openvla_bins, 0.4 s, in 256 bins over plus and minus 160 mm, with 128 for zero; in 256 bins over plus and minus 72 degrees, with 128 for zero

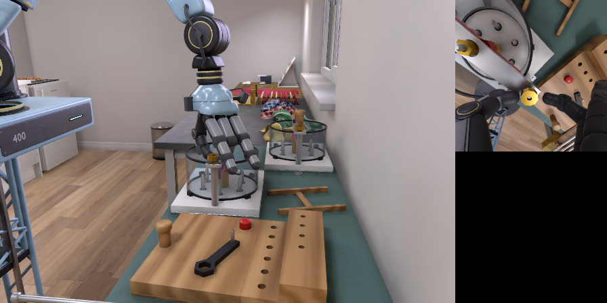R -30 19 843, 5 97 23, 53 17 -83, 40, tips 0 -32 158, 30 121 160, 0 31 160, -30 124 158. Camera 406, -1 -96 -29

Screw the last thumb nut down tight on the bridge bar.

129 128 129 128 59 107 67 128 128 128 128 128 128 128 128 128 128 128 128
